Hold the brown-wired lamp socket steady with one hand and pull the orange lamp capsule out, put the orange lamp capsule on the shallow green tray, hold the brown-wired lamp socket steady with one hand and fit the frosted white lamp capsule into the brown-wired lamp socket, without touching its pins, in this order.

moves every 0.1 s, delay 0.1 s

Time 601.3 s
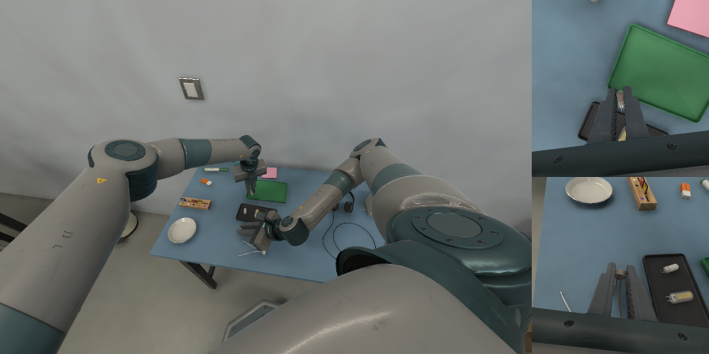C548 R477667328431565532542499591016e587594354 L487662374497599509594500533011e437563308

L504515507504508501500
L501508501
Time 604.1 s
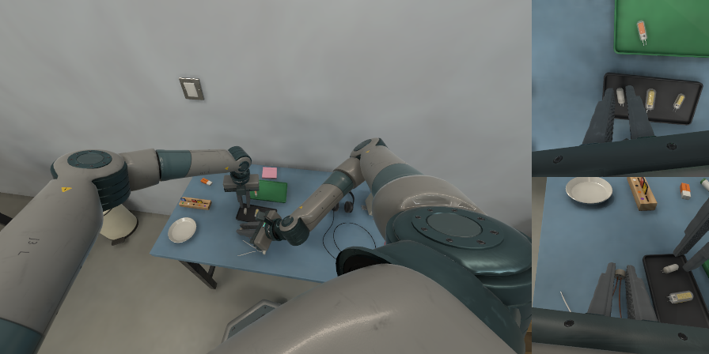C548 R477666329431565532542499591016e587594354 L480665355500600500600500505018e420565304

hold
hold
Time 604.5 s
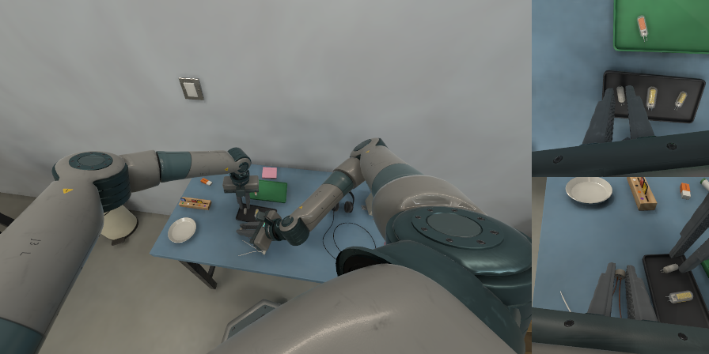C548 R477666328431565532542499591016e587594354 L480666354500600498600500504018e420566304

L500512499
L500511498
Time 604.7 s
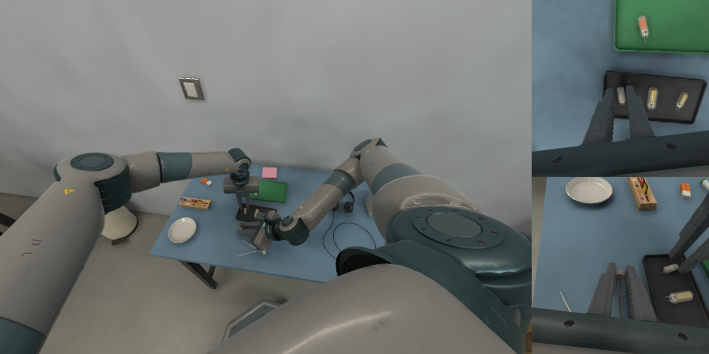C548 R477666328431565532542499591016e587594354 L480668354500600498600500504018e420567304

L500509498
L499506499
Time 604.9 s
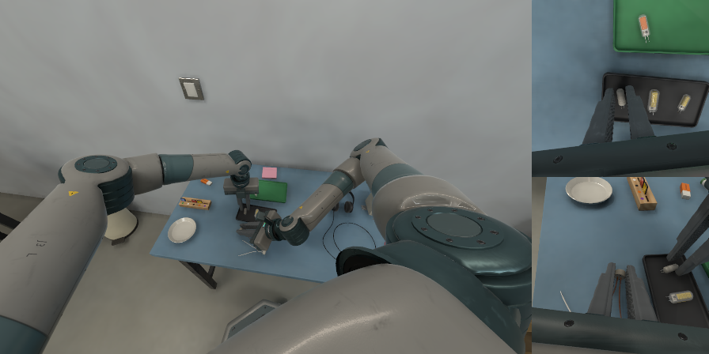C548 R477666328431565532542500591016e587594354 L480670354500600498600500504018e420568304

hold
hold
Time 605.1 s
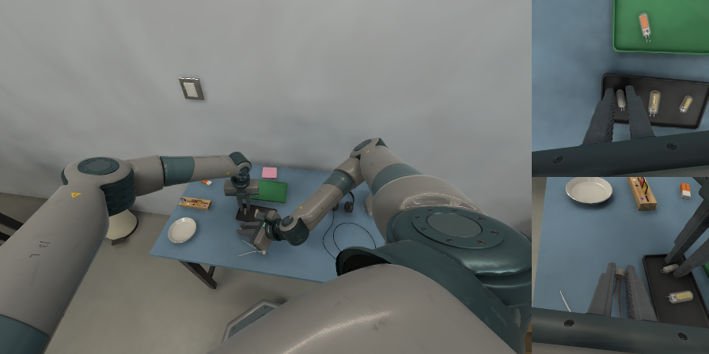C548 R477666328431565532542500591016e587594354 L480671354500600498600500504018e421569304

hold
L500499498500500500494
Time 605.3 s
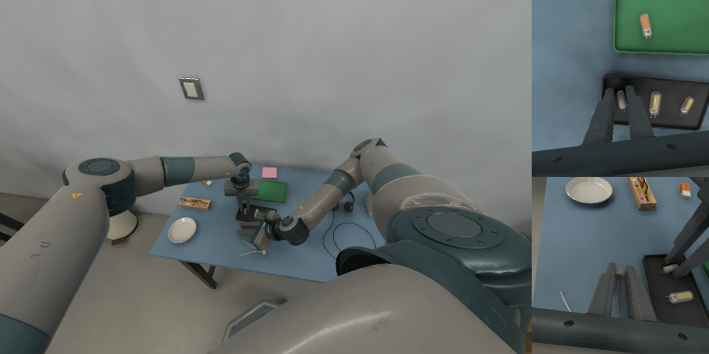C548 R477666328431565532542500591016e587594354 L480672354500600498600500504018e421570304

hold
hold
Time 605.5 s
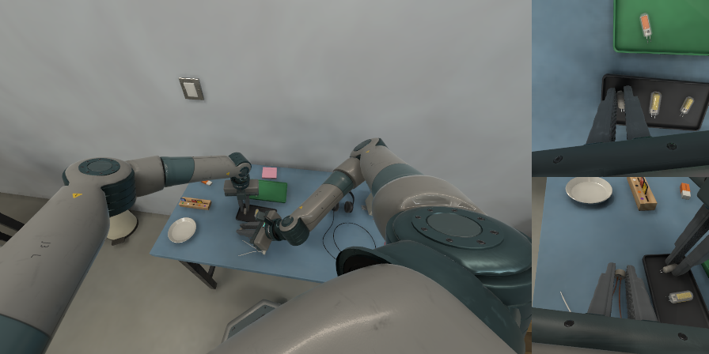C548 R477666328431565532542500591016e587594354 L480672354500600498600500504012e421570304

hold
L500499499500500500488
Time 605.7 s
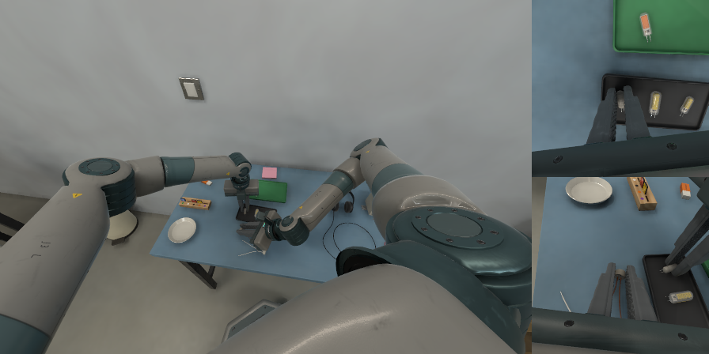C548 R477666328431565532542500591016e587594354 L480672354500600498600500504012e421570304

L500500499
hold
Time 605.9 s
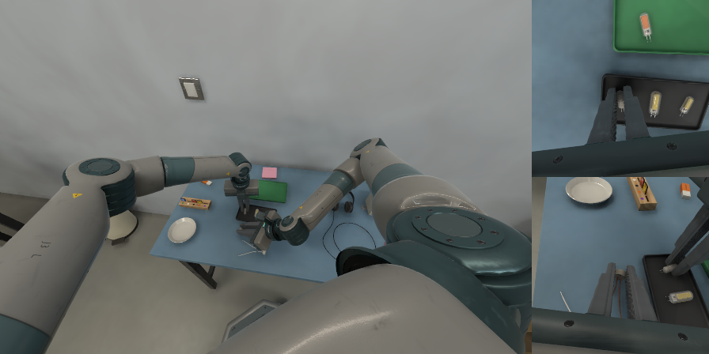C548 R477666328431565532542500591016e587594354 L480672354500600498600500504011e421570304

hold
L500495499
L499488498500499500500
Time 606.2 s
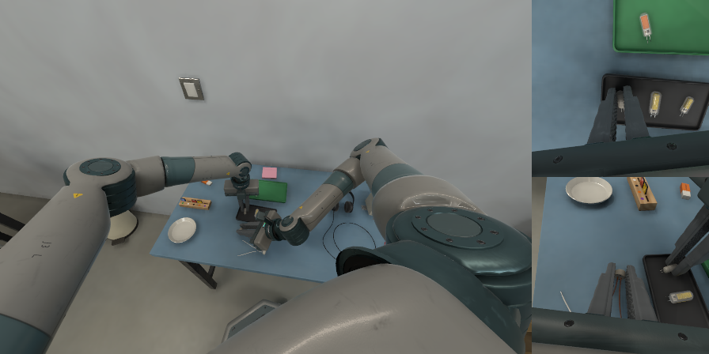C548 R477666329431565532542499591016e587594354 L480672354500600498600500504011e421570304

L496480495500490500500
L491476491500479500500
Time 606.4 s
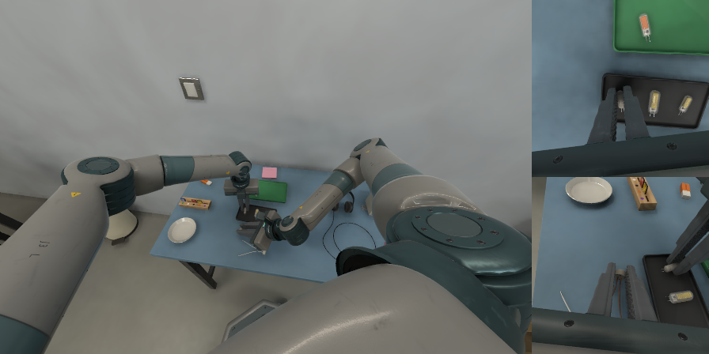C548 R477667328431565532542500591016e587594354 L480670354500600498600500505011e421569304

L482480483500469500500
L474486477500462500500
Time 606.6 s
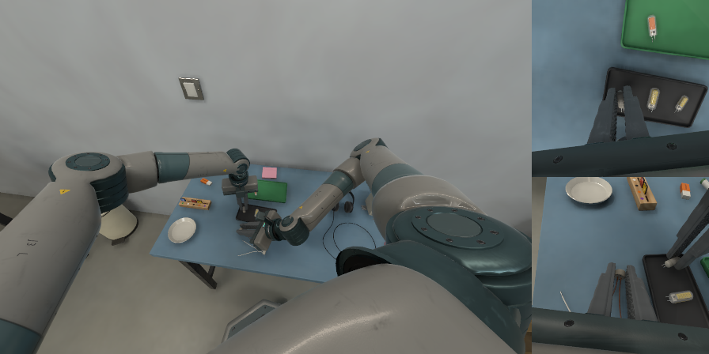C548 R477666328431565532542500591016e587594354 L478666352500600498598500518011e418566303

R500499499501500503500 L470493472500459499500
R500499499503500506500 L468497471500457499500e463491486
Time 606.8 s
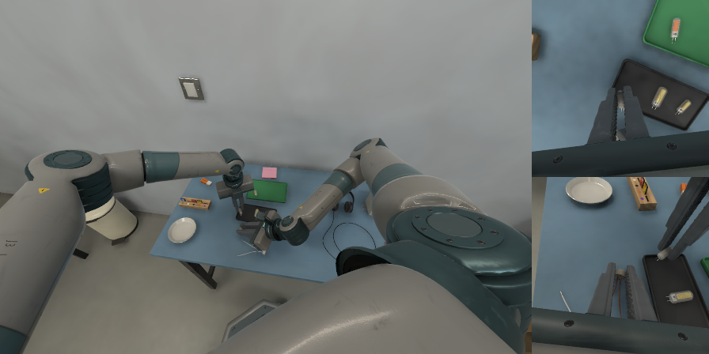C548 R477666328431565532542500591016e587594354 L474664349501600499592500540011e413563302

R500499499504500508500 L469500469499457499500
R500499499504500508500 L471502469499458500500
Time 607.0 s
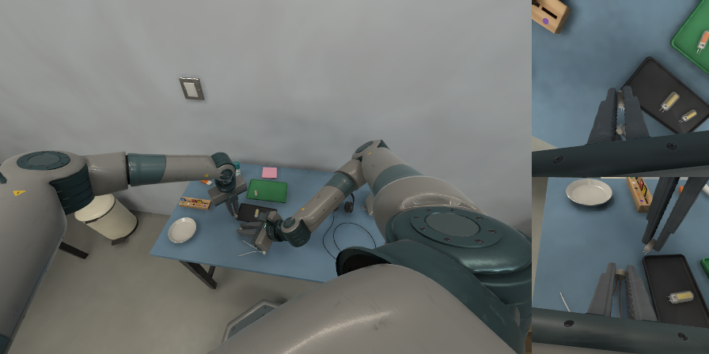C548 R477667329430563532542500591016e589595353 L470663345502600499582499557011e406562299

R500499499503500505500 L483506473499463500500
L495508479500470500500
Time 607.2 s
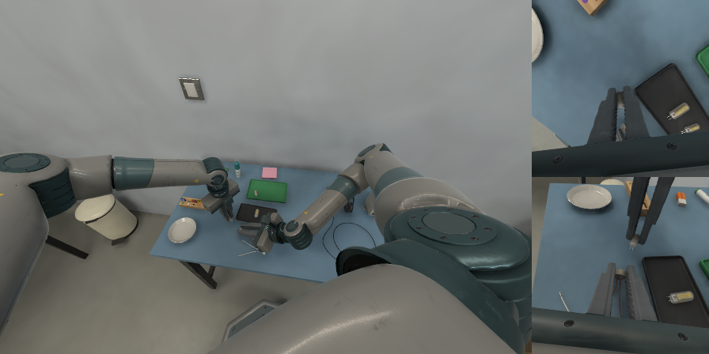C548 R477667329426558534542500591016e591597351 L464664339502600499561499579011e400560297

L509509484500481500500
L516509487
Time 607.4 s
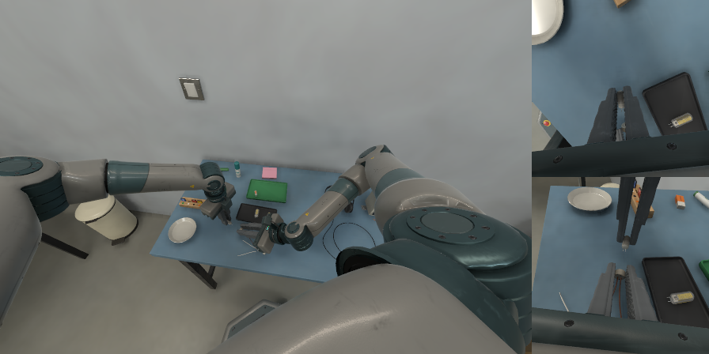C548 R477667329426557535542499591016e592598350 L463666336502600500546499589011e397561295

L518507489
L515504492
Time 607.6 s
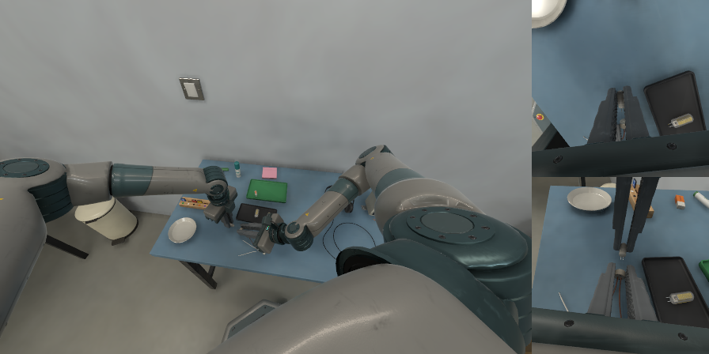C548 R477667329426557535542499591016e592598350 L466667334502600500542500591011e398563295

L509501495
L504500497
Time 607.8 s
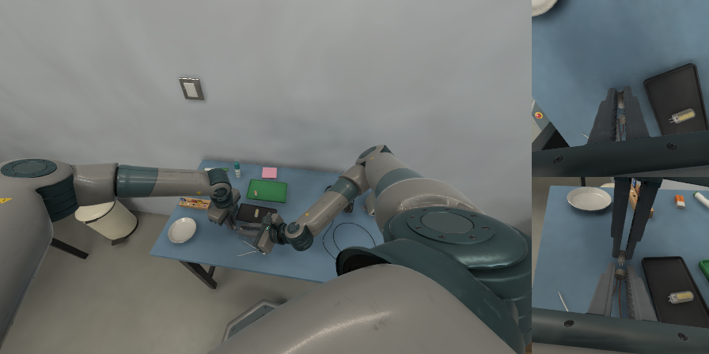C548 R477667329426557535542499591016e592598350 L469668332502600500542500591011e400564296

hold
hold
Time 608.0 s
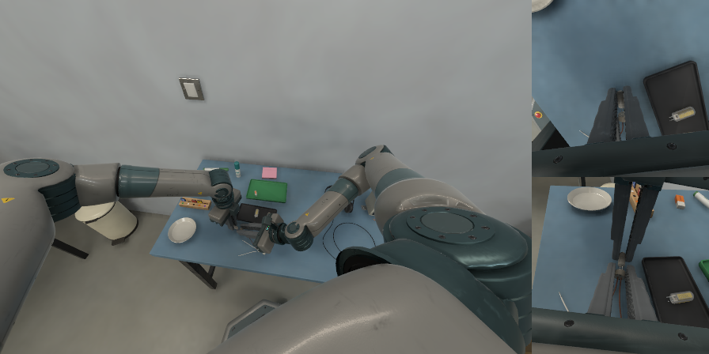C548 R477667329426557535542499591016e592598350 L469668332502600500542500591011e400564297

hold
L501499498
L502499498
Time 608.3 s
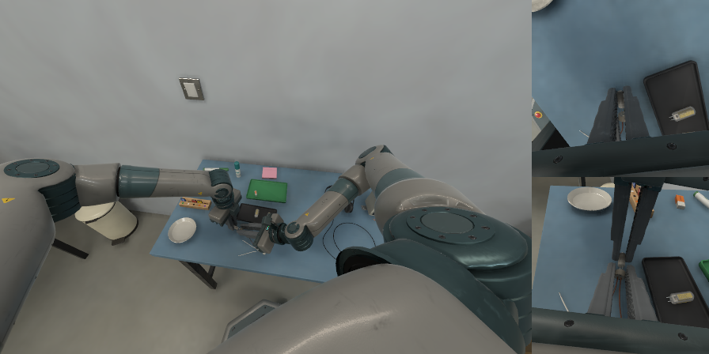C548 R477667329426557535542499591016e592598350 L469668332502600500542500591011e400564297

L503499498
L503499498
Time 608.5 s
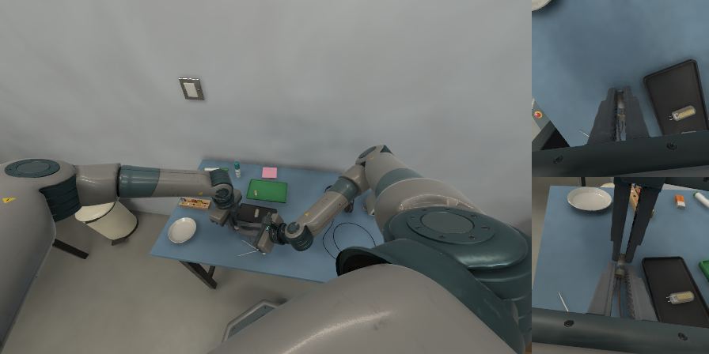C548 R477667329426557535542499591016e592598350 L470668332502600500542500591011e400564297

L503499497
L504499496
